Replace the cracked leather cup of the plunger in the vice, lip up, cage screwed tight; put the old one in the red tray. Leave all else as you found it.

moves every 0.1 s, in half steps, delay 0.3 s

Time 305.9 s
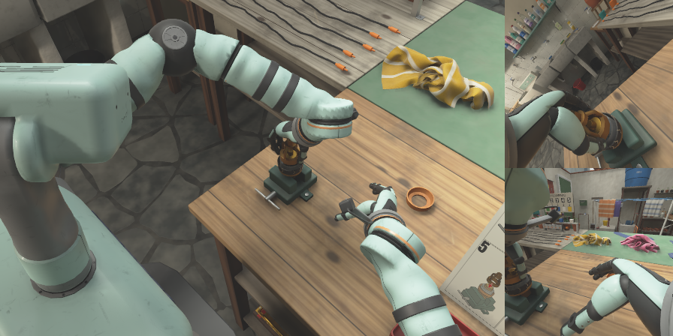C551 R537680366454571553576500565081t513490603i518589604m503590605e554661255 L507684402500600499582500442040t511488604i518435605m504436605e458610397

L497496501500398500500
L496496503501398498500t504479496i500514497e487546520
L496498503501398498500t503481496
L494498503500398500500t503482497i500513498m501507499
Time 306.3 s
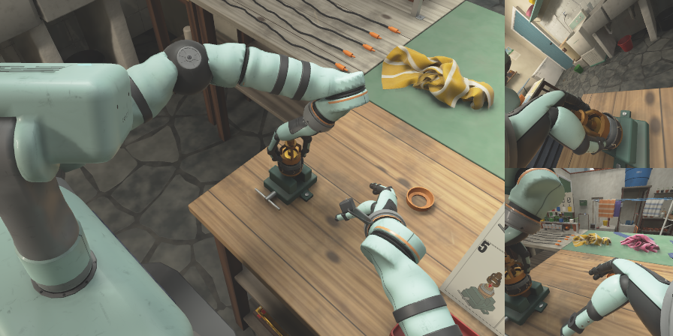C551 R538680366454571553576500565081t513490603i518589604m503590605e554661255 L507684401500600500599500516038t512487604i517435605m503437605e462618395

L494498503498398499500t503484497i499512498m501506499
L494498503498398499500i499511498
L494498503498398499500t504485498
R496496500 L495498502499396497500i499510499m500505499
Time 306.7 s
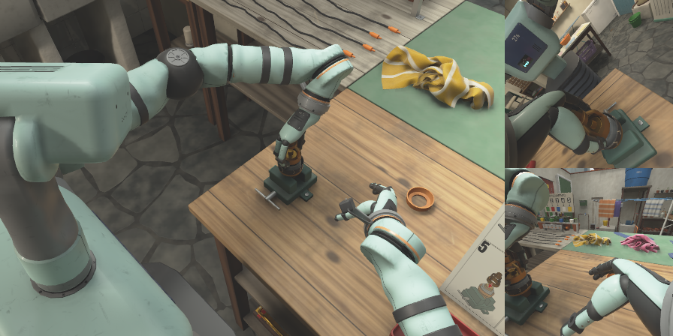C551 R538679366454571553576500565081t513490603i518589604m503590605e554661255 L508684401500600501560500580039t512487604i518435605m503437606e456627402

L493498501501396498500e407566535
L493498501498396499500t504483497i500511498m500506498
L495498502497398498500
L493496501498410499500
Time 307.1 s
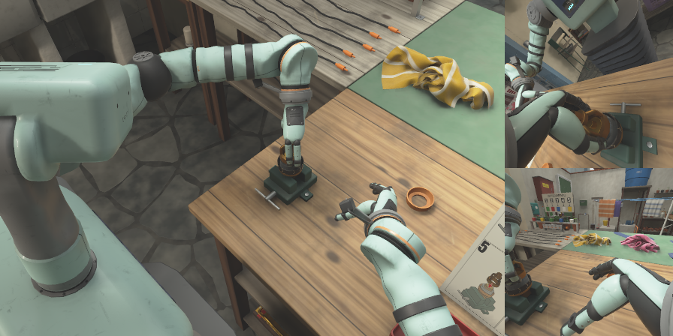C551 R537679366454571553576500565081t513490603i518589604m503590605e554661255 L508684402500600501486499599039t512488604i517435606m503437606e438638414

L493496501499428497500
L494496499499458497500t504482497i499513498
Li499514497m501508498
hold
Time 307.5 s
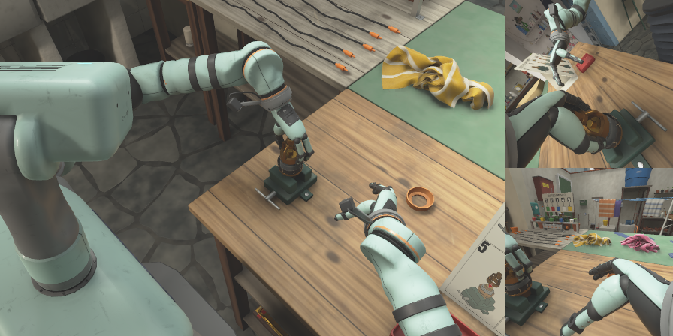C551 R537680366454571553576500565081t513490603i518589604m503590605e554661255 L507684402499600501425499566039t512487604i518435605m503436605e421649418

hold
Lt502491499i500507499m500504499
L494496499500502500500t500499500i500500501m499500500
L494496499500504500500t500501500i500499500m500499500
L497498498500510500500t500502500i500499500m500499500
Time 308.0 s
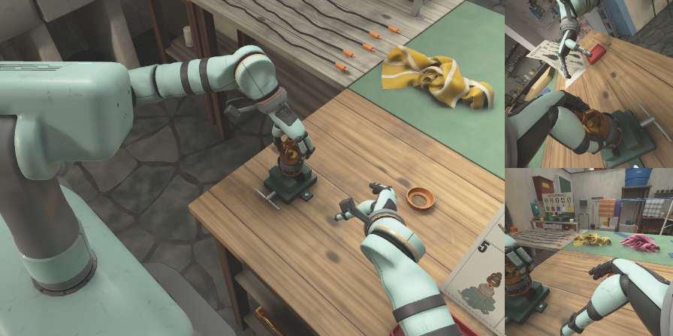C551 R537680366454571553576500565081t513490603i518589604m503590605e554661255 L507684402500600500418500557039t512487604i517435605m503436605e417651418

L497498498500534500500t500502500i500499500m501499500
L498498499500560500500t500503500i500498500m500498500
L498498499500582500500t501505500i500495500m501495500
L498496499500596500500t501504500m501495499
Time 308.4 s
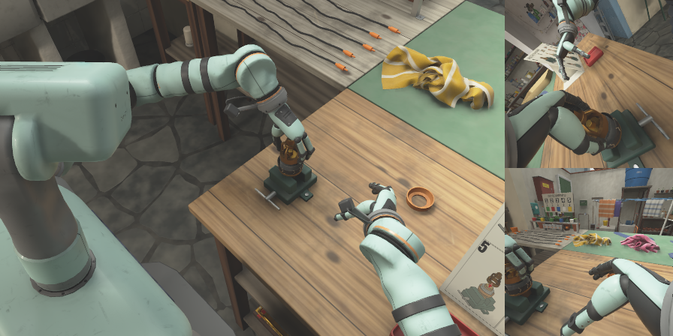C551 R537679366454571553576500565081t513490603i518589604m503590605e554661255 L507684402500600500423500563043t512488604i517432606m503433606e418650418

L498496499500600500500t501502500i500499500m501497500
L499496497502600501500
L499494497502600501500m500501500
L498494499502600501500
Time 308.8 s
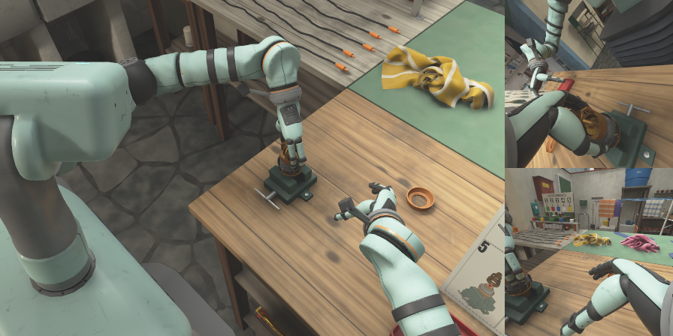C551 R537680366454571553576500565081t513490603i518589604m503590605e554661255 L507684402500600500477500597052t512493604i517427606m504428605e430643416

L498496499502600501500
L498496499503600499500
L497496498503600499500
L497496498504600500500
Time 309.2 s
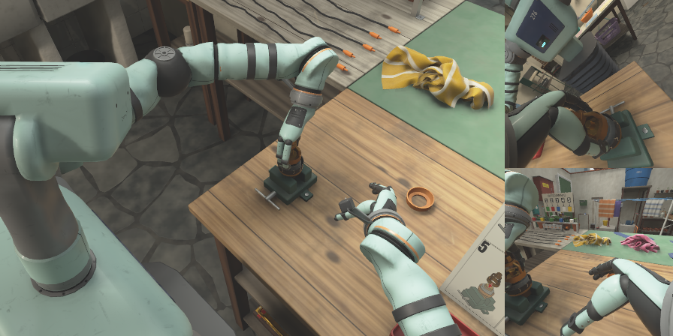C551 R537680366454571553576500565081t513490603i518589604m503590605e554661255 L507684402500600499551501586052t513493604i517428606m504429605e449630407

L496496500503602502500
L494496499502602501500
L494498499502600501500e496470500
L496498500503600499500
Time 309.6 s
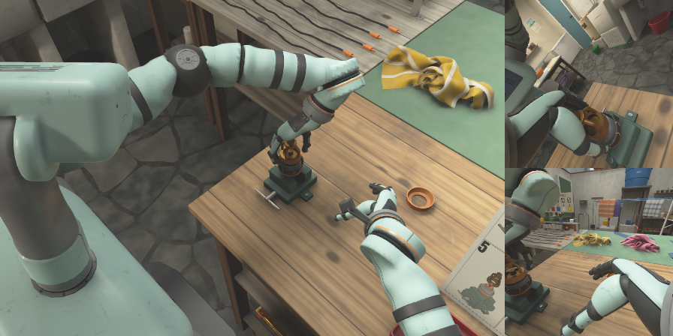C551 R537679366454571553576500565081t513490603i518589604m503590605e554661255 L508684402501600499596499527052t513493604i517428606m504429605e461622396

L497496501501600498500
L497496501500600500500
L497496501500598500500
L497498498500598500500
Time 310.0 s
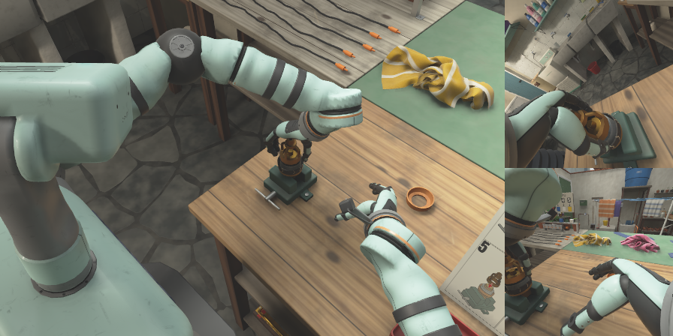C551 R537679366454571553576500565081t513490603i518589604m503590605e554661255 L507684402500600500587500452052t513493604i517428606m504429605e460614396

L497498498500598500500
L497496501500598500500e447484537
L497496501498598499500
L496498500498598499500
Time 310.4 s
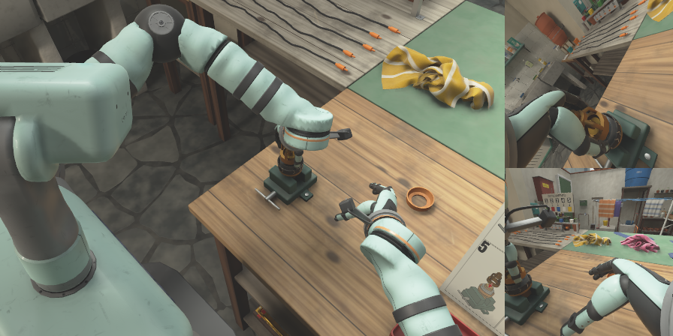C551 R537679366454571553576500565081t513490603i518589604m503590605e554661255 L507684402500600500529500404052t513493604i517428606m504429605e454606401

L496498500498598499500
L497496501498596499500
L497496501498584499500
L498498503499568497500
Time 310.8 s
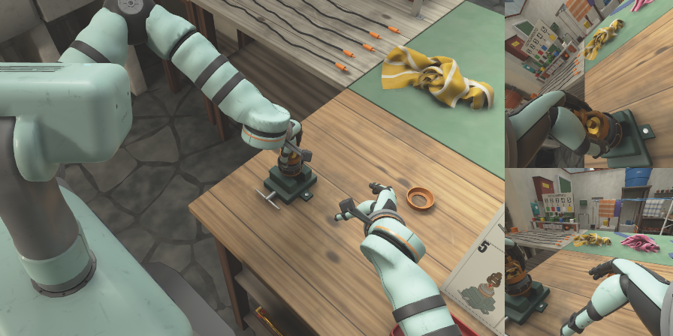C551 R537679366454571553576500565081t513490603i518589604m503590605e554661255 L507684402499600500454500411052t513493604i517428606m504429605e441602409

L498498503499540497500
hold
L500496500
hold
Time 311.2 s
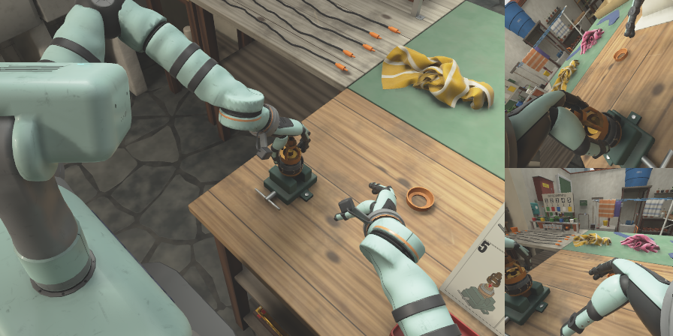C551 R537679366454571553576500565081t513490603i518589604m503590605e554661255 L507684402500600501412500452052t513493604i517428606m504429605e427603416

Lt500497500i501501500m500503500
Lt500495500i501507500m500505500
L497498501500498500500t500495500i500509500m500505500
Lt500495500i500504500m500505500
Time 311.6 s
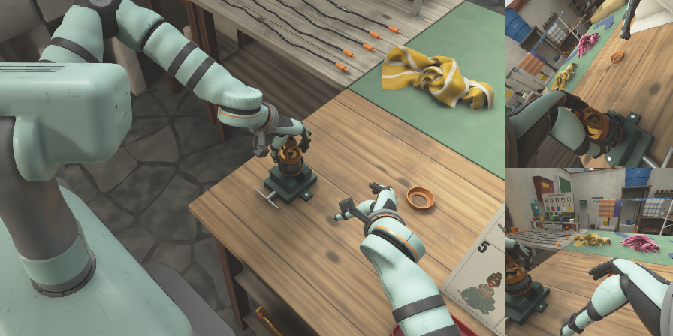C551 R537679366454571553576500565081t513490603i518589604m503590605e554661255 L507684402500600500411500454051t513493604i517428606m504429605e425604416

L498496499500496500500t500496500i500499500m500504500
L497496498500494500500t500493499i500506499m500502499
L497496498500488500500t502478495i499517496m500506498
L498496499500466500500t504465489i499526493m500512496
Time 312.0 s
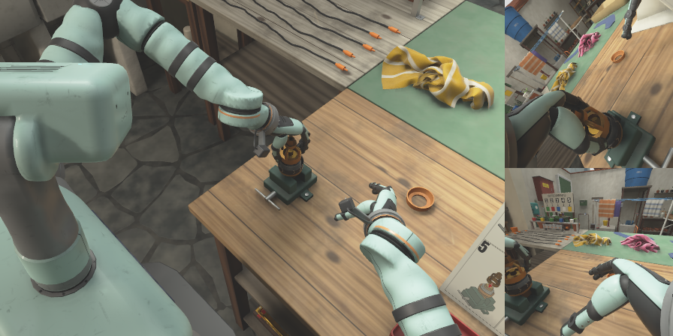C551 R537679366454571553576500565081t513490603i518589604m503590605e554661255 L507684402500600500412500453042t513488605i518433606m504434605e426604416

L498496499500440500500t504464487i499526492m500513496
L498496499500420500500t504465488m500513497
L498496499500406500500t503469490i498522494m500511497
L498496499502400501500t503474493i498519496m500509498
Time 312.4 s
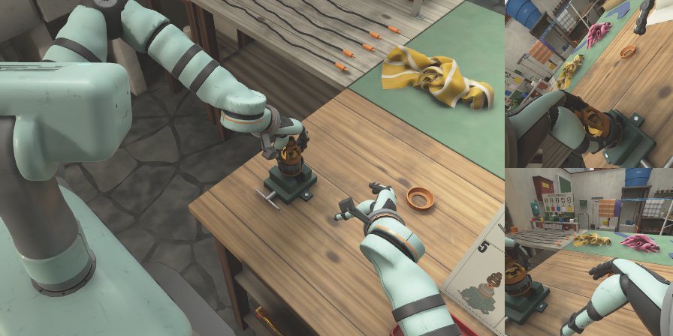C551 R537679366454571553576500565081t513490603i518589604m503590605e554661255 L507684402500600500423500436038t512486604i519435605m503436605e428603415

L498496499502400501500t503480496i499514498m500506499
L498496499502400501500t502485497i499511498m501504499
L497496501502398501500t502489499i499509499m501503500
L497496501500398500500t502491499i499507499m500502500
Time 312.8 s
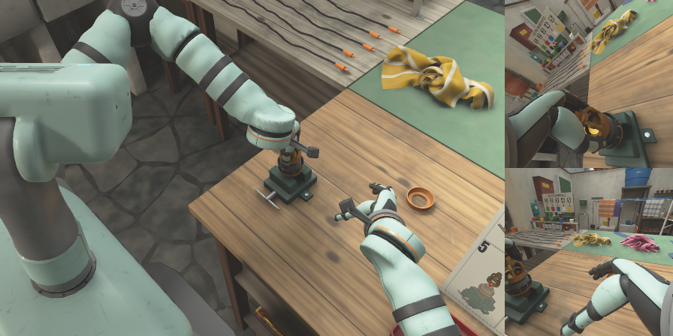C551 R537679366454571553576500565081t513490603i518589604m503590605e554661255 L507684402500600499483499401038t512487604i518435605m503436605e442603408

L498498499500400500500t502489499
L498498499502400501500t503484498i499509499m500504499
L497496501502400501500t503480496i499513497m501505498
L497498501501402498500t503479495i500514497m501506498e521544487
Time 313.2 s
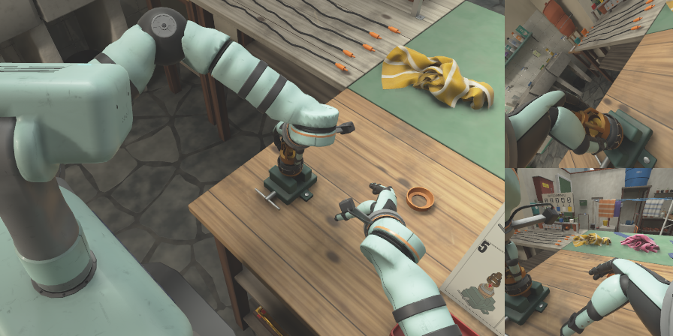C551 R537680366454571553576500565081t513490603i518589604m503590605e554661255 L507684402500600499557500418040t512488605i518435605m503436605e455606400

L497498501501402498500t503479496
L496496503500400500500
L496498503500400500500
L495498502501400498500t504480496
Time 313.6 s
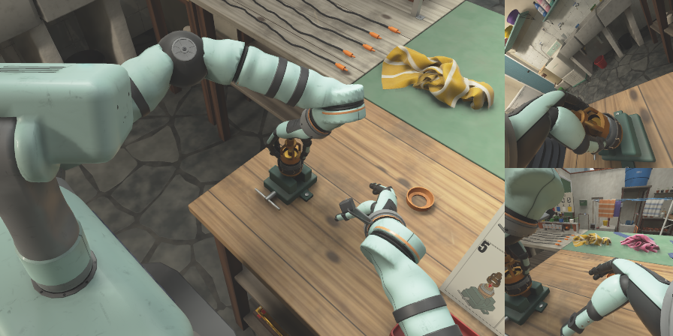C551 R537679366454571553576500565081t513490603i518589604m503590605e554661255 L507684402500600500598500480039t512487604i518435605m504436605e461614395

L495498502501400498500t504481496
L495498502498400499500m500506499e454544545
L495498502498400499500
L495498502500400500500
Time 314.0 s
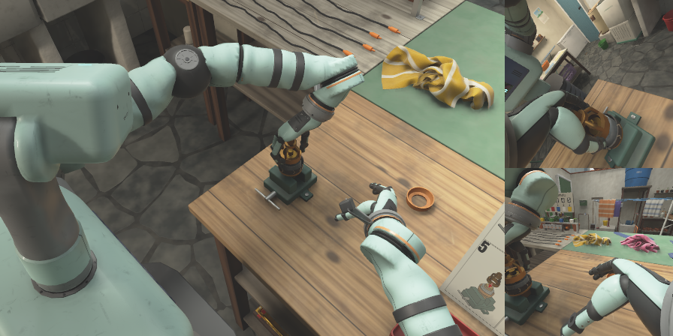C551 R537679366454571553576500565081t513490603i518589604m503590605e554661255 L507684402500600501584500554039t512487604i519435605m504436605e461622397

L493498501501400498500
L493498501499400497500
L495498502499398497500t505481497i499512498e410566535
L495498502499398497500
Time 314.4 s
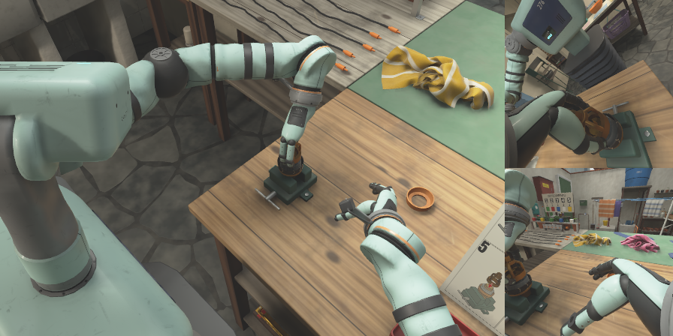C551 R537680366454571553576500565081t513490603i518589604m503590605e553661255 L508684402499600501523500597039t512487604i518435605m504436605e448632408

L495498502499402497500
L496496500499412497500
L494496499499428497500i499513498
L494496499499458497500
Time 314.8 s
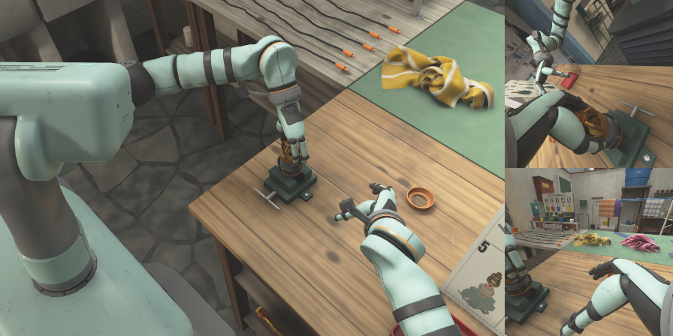C551 R537680366454571553576500565081t513490603i518589604m503590605e554661255 L507683402499600501449499586039t512487604i518435605m503436605e428645417

hold
hold
hold
Lt502492499i500507499m500503499
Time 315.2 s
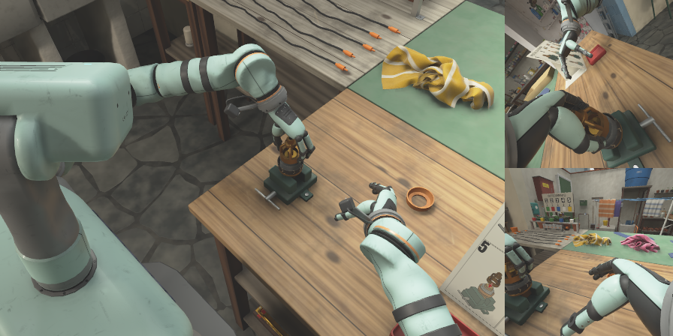C551 R537680366454571553576500565081t513490603i518589604m503590605e554661255 L507683402500600500417500556039t512486605i518434606m503435605e418650418

L497498498501504498500t501500500i500501500m500501500
L497498498501506498500t500501500i500499500m500499500
L497498498502512501500t500501500i500498500m500498500
L497498498503536499500t500502500i500498500m500498500
L498496499501562498500t500503500i500498500m500498500
L500496500500584500500t500505500i500496500m501495500
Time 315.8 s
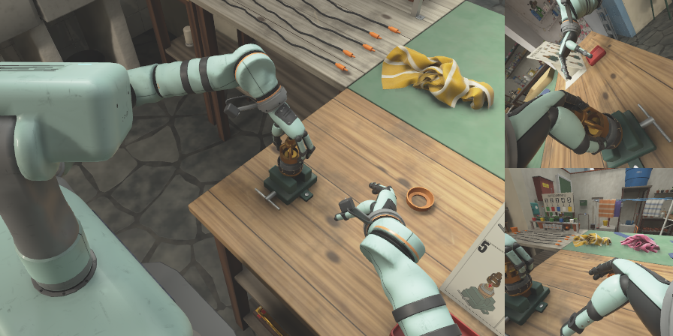C551 R537679366454571553576500565081t513490603i518589604m503590605e554661255 L507683402500600499419500558042t512488605i518433606m503434606e418651418

L498498499500598500500
L499496497500604500500i500499500m500498500
L499494497502604501500t501500500
L498494499503604499500
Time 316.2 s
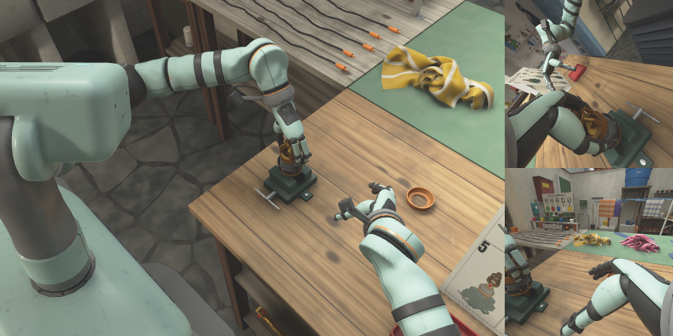C551 R537679366454571553576500565081t513490603i518589604m503590605e554661255 L507684402500600500451500587048t512491605i518430606m503430606e426645417

L498496499503604499500
L498496499502604501500
L497494498502604501500
L497494498503604499500
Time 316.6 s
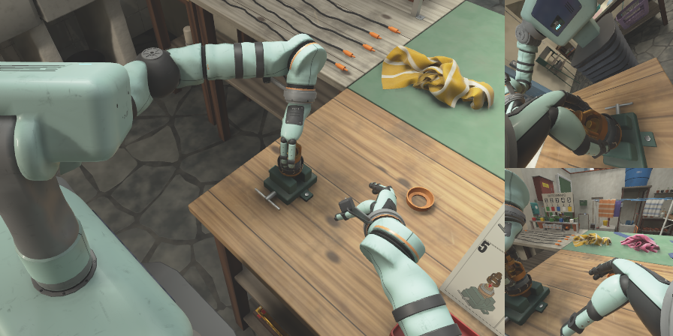C551 R537680366454571553576500565081t513490603i518589604m503590605e554661255 L507684402500600499528501596052t513493605i518428606m503428606e446633410

L497496498504604500500
L494498499504606500500
L494498499502606501500
L496498500502604501500e496468500
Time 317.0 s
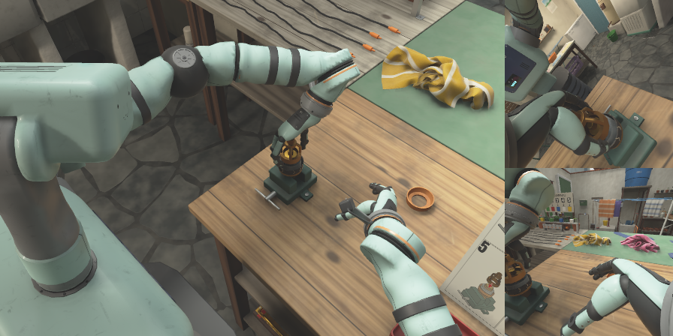C551 R537680366454571553576500565081t513490603i518589604m503590605e554661255 L507683402501600499588500548052t513492605i518428606m503428606e460623398

L497498501502604501500
L497498501500604500500
L496496500500602500500
L497496498500602500500
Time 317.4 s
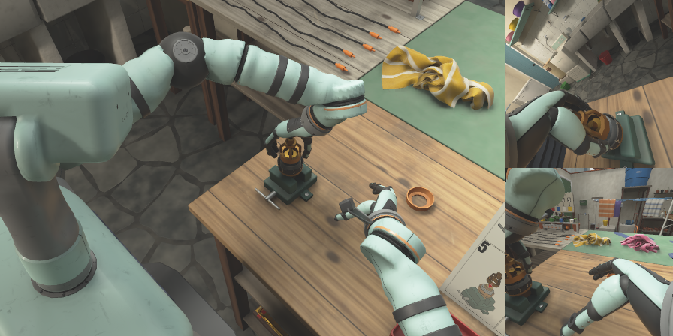C551 R537679366454571553576500565081t513490603i518589604m503590605e554661255 L507683402500600500595500469052t513492605i518428606m503428606e461614395

L497498498498602499500e454476534
L497496501498602499500
L497496501501602498500
L496498500499602497500e432500544
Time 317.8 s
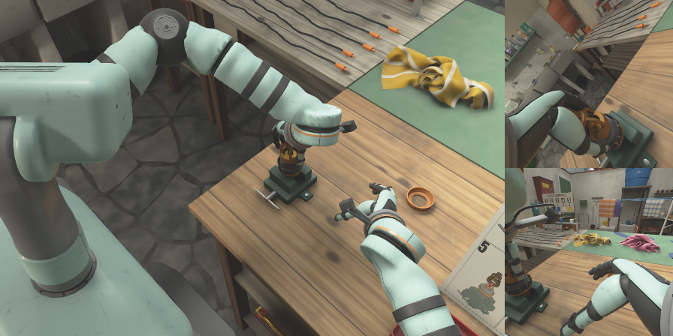C551 R537679366454571553576500565081t513490603i518589604m503590605e554661255 L507683402499600500544501410051t513492605i518428606m503428606e455605400

L496498500498600499500
L497496501498588499500
L497498501498570499500
L499498502498540499500
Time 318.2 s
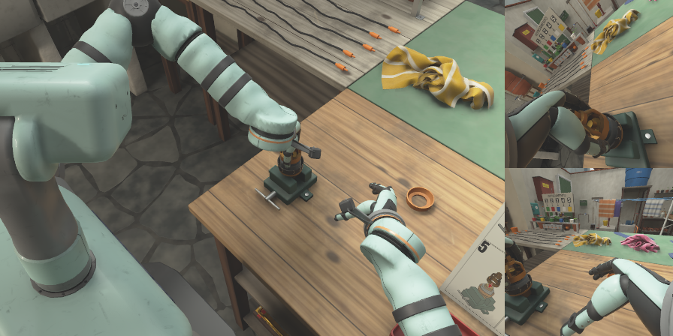C551 R537679366454571553576500565081t513490603i518589604m503590605e554661255 L507683402500600500466500406051t513492605i518428606m503428606e441602409

hold
hold
hold
Lt500498500i500502500m500503500
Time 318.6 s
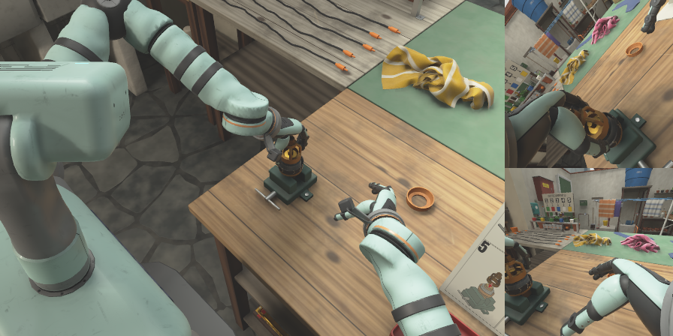C551 R537679366454571553576500565081t513490603i518589604m503590605e553661255 L507683402500600500423500436051t513492605i518428606m503428606e430603415

L497496501500498500500t500492500i500507500m500509500
Lt500489500i500511500m500511500
L498498499500496500500t500490499i500506499m500503499
L497498498500494500500t501478495i499513498m500505498
